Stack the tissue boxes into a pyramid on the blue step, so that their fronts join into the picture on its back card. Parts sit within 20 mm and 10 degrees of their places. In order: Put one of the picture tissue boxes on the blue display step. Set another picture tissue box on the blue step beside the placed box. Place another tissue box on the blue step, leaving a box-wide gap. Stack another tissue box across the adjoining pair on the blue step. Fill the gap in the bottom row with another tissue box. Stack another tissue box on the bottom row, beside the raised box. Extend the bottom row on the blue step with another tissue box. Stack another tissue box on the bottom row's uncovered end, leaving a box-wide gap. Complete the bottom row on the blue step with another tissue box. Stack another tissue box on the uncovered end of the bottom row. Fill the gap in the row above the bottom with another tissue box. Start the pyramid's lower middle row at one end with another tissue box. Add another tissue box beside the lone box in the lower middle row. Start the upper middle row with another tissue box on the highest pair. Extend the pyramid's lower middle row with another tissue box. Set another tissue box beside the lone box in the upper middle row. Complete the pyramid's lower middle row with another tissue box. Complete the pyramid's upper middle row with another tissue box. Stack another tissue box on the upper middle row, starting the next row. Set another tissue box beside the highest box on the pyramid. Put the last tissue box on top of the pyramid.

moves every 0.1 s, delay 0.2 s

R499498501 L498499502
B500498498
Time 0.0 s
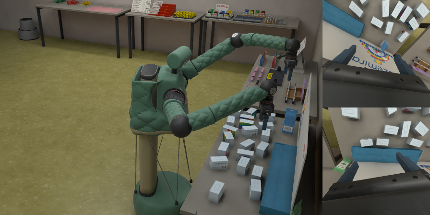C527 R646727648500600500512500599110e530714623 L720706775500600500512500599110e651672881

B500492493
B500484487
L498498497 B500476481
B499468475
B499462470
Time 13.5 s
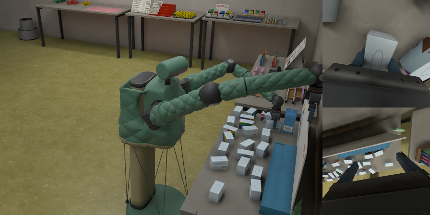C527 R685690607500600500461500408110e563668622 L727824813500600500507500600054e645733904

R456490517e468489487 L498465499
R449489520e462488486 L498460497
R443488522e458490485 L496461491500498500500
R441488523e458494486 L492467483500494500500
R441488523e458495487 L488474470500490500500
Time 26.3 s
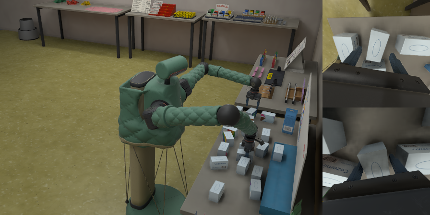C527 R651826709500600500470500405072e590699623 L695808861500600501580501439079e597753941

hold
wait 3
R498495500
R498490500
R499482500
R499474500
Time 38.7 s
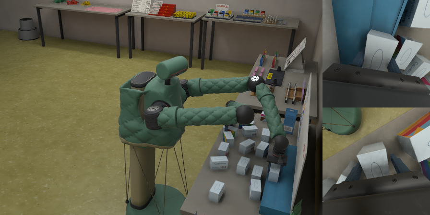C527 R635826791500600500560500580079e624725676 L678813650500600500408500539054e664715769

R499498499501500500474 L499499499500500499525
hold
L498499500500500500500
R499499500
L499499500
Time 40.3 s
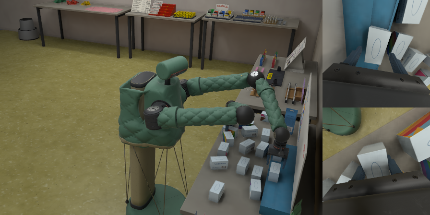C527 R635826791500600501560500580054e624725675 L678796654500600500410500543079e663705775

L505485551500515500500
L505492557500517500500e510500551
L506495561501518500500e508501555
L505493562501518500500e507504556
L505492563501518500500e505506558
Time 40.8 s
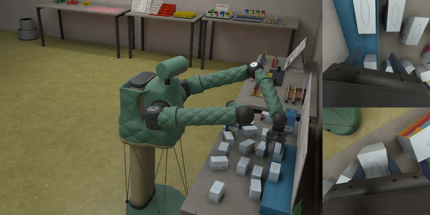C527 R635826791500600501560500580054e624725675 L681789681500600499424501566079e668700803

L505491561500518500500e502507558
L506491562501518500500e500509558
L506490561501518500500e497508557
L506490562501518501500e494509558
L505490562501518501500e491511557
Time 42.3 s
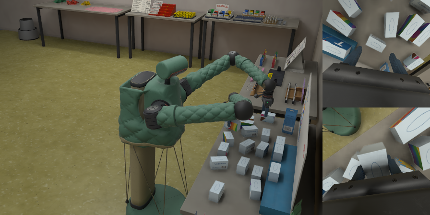C527 R640806786500600501568500573054e619713667 L693776781500600499515501599079e645714898

R538480458500525500500e488494473 L504492548501514500500e478517530
R541482455500527500500e489496474 L503493538500511500500e482514521
R542482453500528500500e489497477 L502494526500508500500
R543482453500528500500e490497480 L500496517501505500500
R542483454500527500500 L499497507
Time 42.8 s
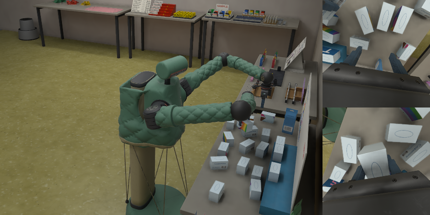C527 R661795764500600501594500535054e611707651 L696773804500600499537501593079e633722914

R542482454500528500500
R542483454499528499500 L499498500500500500500
R541483455499526499500e496498494
R540485456500524499500e499502496
R537490460500520499500e501505498
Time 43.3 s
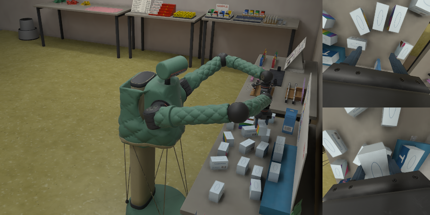C527 R686786737500600501598500481054e606704643 L696773807500600500539500592079e632723915

R534496462500515500500e504509501
R531500466500510500500
R524503473500505499500
R518505479499503499500
R511504486 L498498499
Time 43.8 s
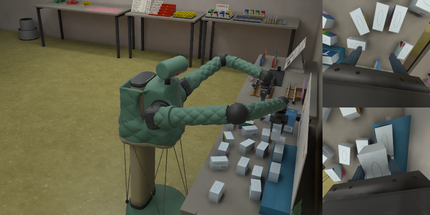C527 R701786721500600501592500461054e605707640 L696773806500600500539500592079e632723915

R506501492
R502499496
hold
hold
hold
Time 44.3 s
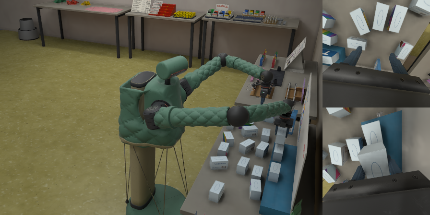C527 R705788717501600500592500460054e605708640 L696773806500600500539500592079e632723915

R500503499
R502507498501499500500
R501512498
R500513499500500500500
R498511500
R498506500
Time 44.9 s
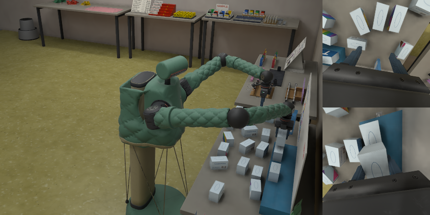C527 R706793716500600501592500461054e607712639 L696773806500600500539500592079e632723915

R498502500
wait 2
R499498499
R499499499
R499500499
R499502499
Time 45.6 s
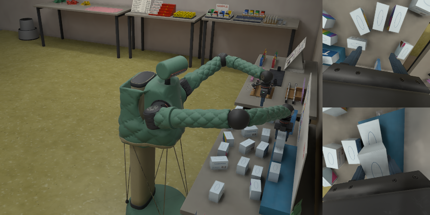C527 R706795716500600501592500461054e607713639 L696773806500600500539500592079e632723915

R498503500
R498498499
hold
R499498500
hold
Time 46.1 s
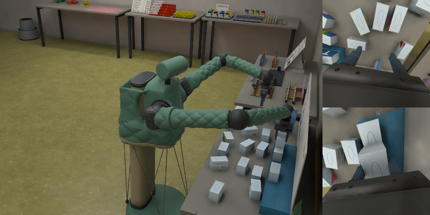C527 R706795716500600501592500461054e607713639 L696773806500600500539500592079e632723915

hold
hold
R498498499500500500525
hold
hold
hold
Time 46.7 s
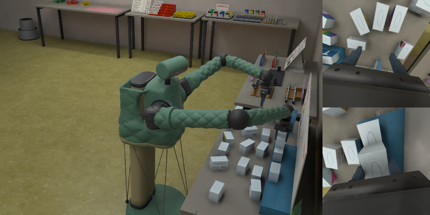C527 R706796716500600501592500461065e607713639 L696773806500600500539500592079e632723915

hold
hold
R499493500
R499486500
R498476499
R495469498500501500500
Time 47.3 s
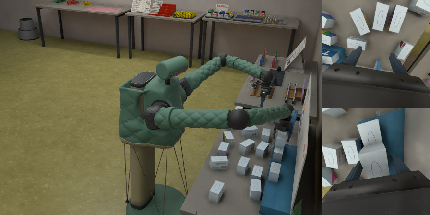C527 R706792716500600501592500461079e607712640 L696773806500600500539500592079e632723915

R489463497500503500500
R481464495500505500500
R471468491500508500500
R461477490500510500500e481483483
R452488487500513500500e476484477
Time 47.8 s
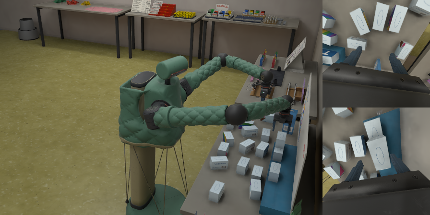C527 R699777714500600500589500454079e600703635 L696773806500600500539500592079e632723915

R444498485500516500500e473488472
R441507484500517501500e472493470
R441512484501517501500e473495473
R441518485500517501500
R442521485500517500500
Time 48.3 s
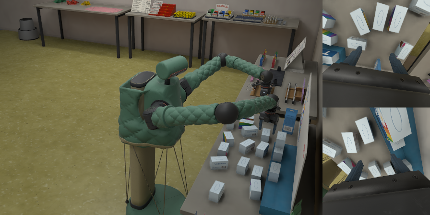C527 R671777707501600501573500432079e583694619 L696773806500600500539500592079e632723915

R443524485500517500500
R442526484500518501500e476503478
R443525485500517501500e477503480
R444525485500517501500e477505480
R445524485500517501500e477506481
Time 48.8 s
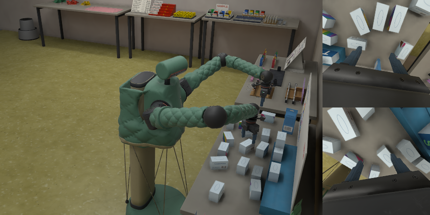C527 R641790700501600500548500412079e567693606 L696773806500600500539500592079e632723915

R444525485500517501500e476507480
R446523486500516500500e477509481
R449522487500515500500e478510482
R456519489500513501500e482510485
R465515491500511501500e486509488
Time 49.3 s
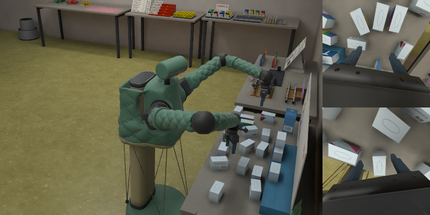C527 R613803693501600500520500402079e552695595 L696773806500600500539500592079e632723915

R476509494500507500500e491507493
R484506496500504500500
R492502498500502500500
hold
hold
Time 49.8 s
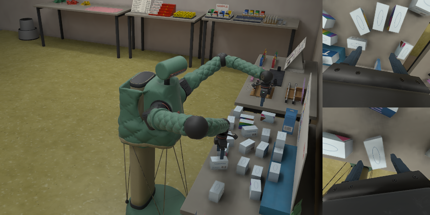C527 R601808690501600500507500400079e545698591 L696773806500600500539500592079e632724915

hold
R499505499
R499513500
R499522500500501501500e515518498
R499527500e515535493
R499528499500500500500e513536493
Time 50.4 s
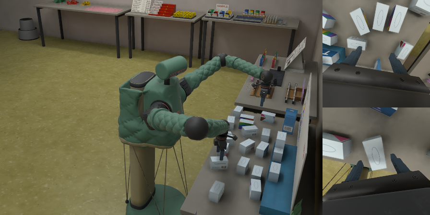C527 R601812690500600500507500400079e548702591 L696773806500600500539500592079e632723915

R498526499e512526497
R498519500e511515501
R498512500e508510501
R499505500e505505501
R499501500
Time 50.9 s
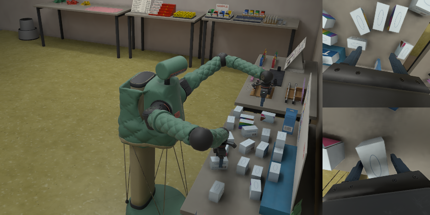C527 R601825690500600500507500400079e553713589 L696773806500600500539500592079e632724915

hold
hold
R499499499500500500473
hold
hold
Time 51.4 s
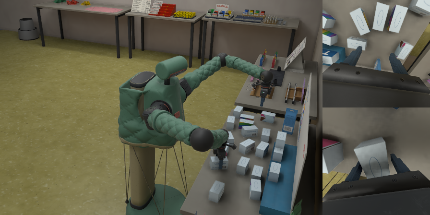C527 R601826690500600500507500400079e553714589 L696773806500600500539500592079e632723915

hold
hold
hold
R499494500 L496501495500498500500
R500490500 L493503490500495500500
R504483500500497500500 L488508481500492500500
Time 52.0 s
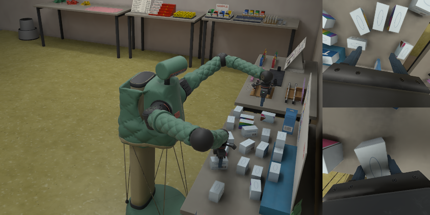C527 R602826690500600500507500400054e553713589 L696773806500600500538500593079e632723915

R509476500500493500500 L484512473500489500500
R517468500500488500500e500483506 L480516464500484500500e520490478
R526462501500484500500e503480508 L476520457500480500500e524487472
R536460501500479500500e508482511 L473522453500479500500e527488467
R543458502500474500500e512486512 L471525450500478500500e530488462
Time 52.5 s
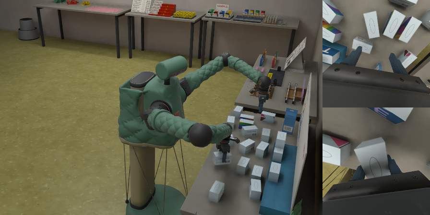C527 R611810690499600500526500404054e552706591 L686783788499600500510500599079e639720907

R547459501500471500500e516490513 L471525449500477499500e530490458
R549462500500471500500e518493513 L471524450499477500500e530491456
R552465499500470499500e522497514 L470524449499477500500e530492452
R553470498500470499500e525502514 L471524449499477500500e530494448
R553480495500473500500e527507514 L472523451500478500500e529496446
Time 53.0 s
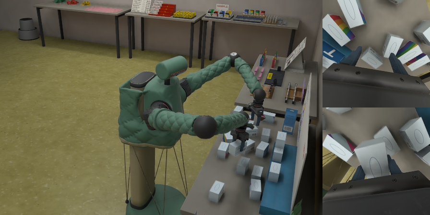C527 R635792690499600499568500426054e559699597 L673795764500600500473500596079e653714886

R553487492500477500500e528511514 L474522454500479500500e526498447
R552493488500481500500e527514513 L477518460499482500500e521500452
R548498486500487499500e525514512 L482514469499486500500
R543502485500492499500e523515511 L487509479499490500500
R541503484e523514512 L490505487500493500500
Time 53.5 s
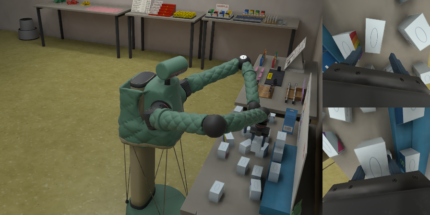C527 R663786685499600500590501457054e571703604 L661807742500600500442500581079e664711862

R538504484500499499500 L495502494
R536503484
R530503486 L499499500
R524502489
R516501492
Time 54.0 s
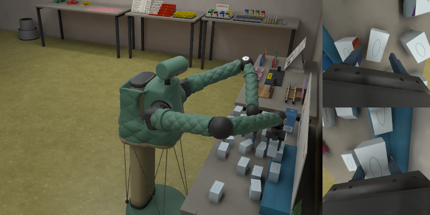C527 R683789677499600500592501461054e579708608 L658809739500600500437500578079e666711857

R509500495
R503499498
R500498499
hold
hold
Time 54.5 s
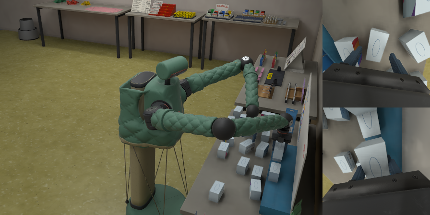C527 R688789675500600500592500461054e582709610 L658808739500600500437500578079e666711858

R499503500 L499505500
R499508500 L499512500500500499500
R499515500e509509505 L499521499
R498519500e509512504 L499526499
R498523500e509515503 L499528500
R498525499 L499526500
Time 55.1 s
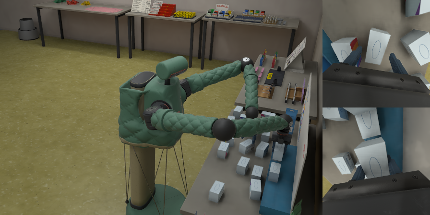C527 R689795675500600500592500461054e583711610 L658817739500600500437500578079e667715856

R498524500 L498519499
R498524500 L498512499
R499520500 L499504499
R499516499
R498511499
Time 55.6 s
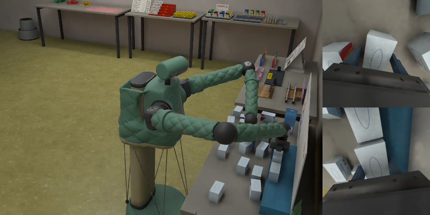C527 R689808675500600500592500461054e585718610 L658826739500600500437500578079e669720854

R498506499
R499502500
R499499500 L499499500
hold
hold
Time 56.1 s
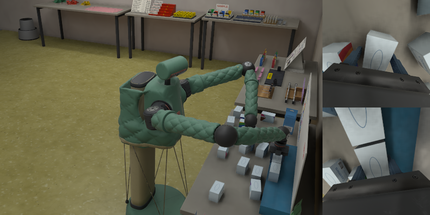C527 R688813675500600500592500461054e586720610 L658826739500600500437500578079e669720854

R499499499500500500525 L498498500500500500474
hold
hold
L499499499
hold
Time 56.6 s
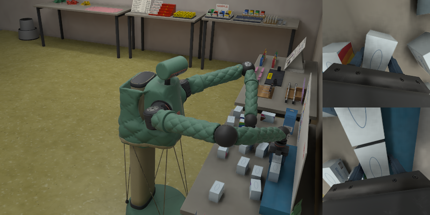C527 R689813675500600500592500461079e586720610 L658826739500600500437500578055e669720854

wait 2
R498493500 L499495500
R498486500 L499490499
R498476500 L499482496500499500500
R497469498 L498475492500497500500e500489492
R491465495 L498466485500494500500e500484487
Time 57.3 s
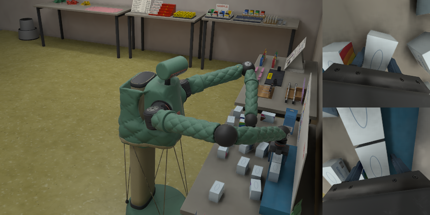C527 R688809675500600500592500461079e585718610 L658824738500600500437500578055e669719854

R483466491 L499459478500492499500e500482481
R473473486500501500500e481489487 L499454471500490500500e500480475
R464483480e474492481 L499452465500488500500
R456494476500501500500e467498475 L501453460500487500500
R450503473500501500500e462505471 L504458458500486500500
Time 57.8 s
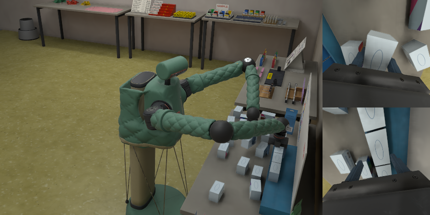C527 R678793669500600499592500460079e573709603 L658802726500600500425500566055e668706845

R446507471e458508470 L510465456500486500500
R444508470500502501500e454509470 L516472455500487500500
R445508471e454511473 L523483459500489500500
R445509471e452513474 L529490462500490499500
R445509471500501500500e449514476 L534497468499492499500
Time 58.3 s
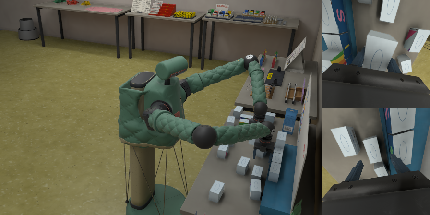C527 R653796656500600500591499458079e548711587 L664786705500600500412500548055e667698825

R445508472500502500500e447515478 L536501474499495499500
R446508473e447517481 L536503481
R445508472500501501500e444518483 L535503485
R445508472500501501500 L529504489
R445507472500502501500 L523503492500500500500
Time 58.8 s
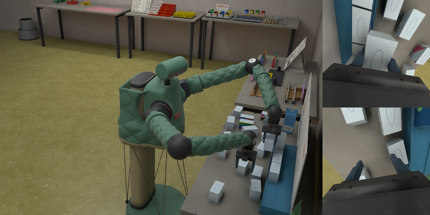C527 R621803639501600500590499456079e515719575 L683786688500600500408500539055e669702812

R446508473 L516501495
R450508474500501500500e443524496 L511500497
R457506478
R467504484 L501499501
R477503489499501501500
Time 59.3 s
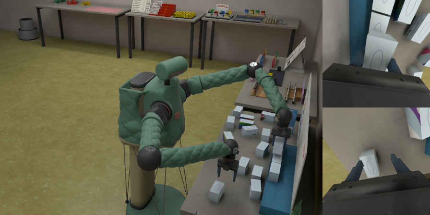C527 R597807626501600500589499454079e481732572 L691788685500600500408500539055e670705808

R485501493
R493500498
hold
hold
hold
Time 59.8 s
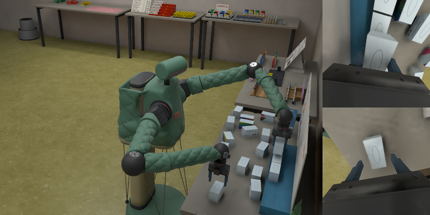C527 R588809621500600500588500453079e472737572 L692788685500600500408500539055e670705808

hold
L499498502
R500498502 L500498503
R500497503 L500497503
hold
L499498502
hold
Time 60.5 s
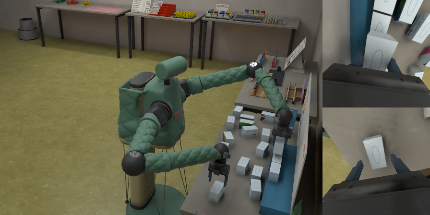C527 R588808622500600500588500453079e472736572 L692788685500600500408500539055e670705808

R500500501 L500499502
R500505501 L502501504
R499511501 L505504508
R499519501501500500500e508509499 L505508508
R500525501 L503511506
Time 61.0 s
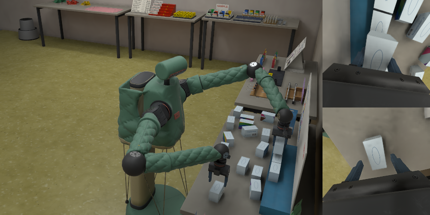C527 R588811621500600500588500453079e473737572 L693789687500600500408500539055e670706809

R499528501 L501512503
R499525501 L500510502
R499520501 L499508502
R499513501 L499505502
hold
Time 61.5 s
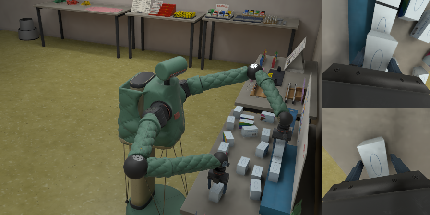C527 R588825621500600501588500453079e475741572 L694795688500600500408500539055e671709810

R499500501
hold
hold
R500498501500500500473 L500499501499500500525
hold
hold
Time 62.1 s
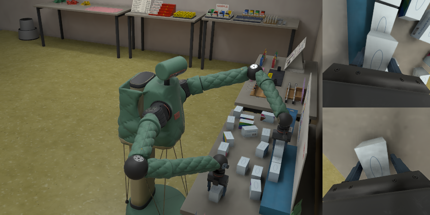C527 R588826621500600501588500453079e475741572 L694796688500600500408500539055e671710810

L499499502500500500500
hold
L499498501
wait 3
R499495501 L499493502
R499490501 L499485502
